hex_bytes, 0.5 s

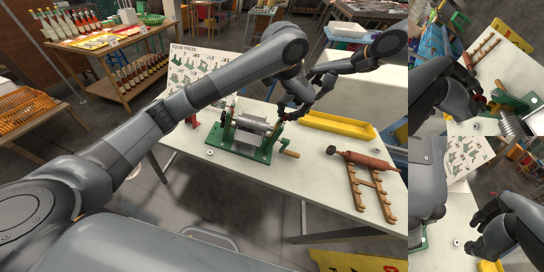R 363 271 410, 0 100 0, -36 0 93, 26, tips 17 26 124, 25 68 125, 6 68 124, -13 40 66. L 272 298 340, 5 99 13, -92 -1 40, 12, tips 18 -32 124, 25 -61 125, 6 -61 124, -14 -43 57. Base. Head 14 50. Camera 1311, 0 77 64, 100 0 0

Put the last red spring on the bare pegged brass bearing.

800800800800800800B9E80080080080080080080080080080080080080480381E8178147FEFFF7F47FE7F6800800800800800800800800800800800800800800
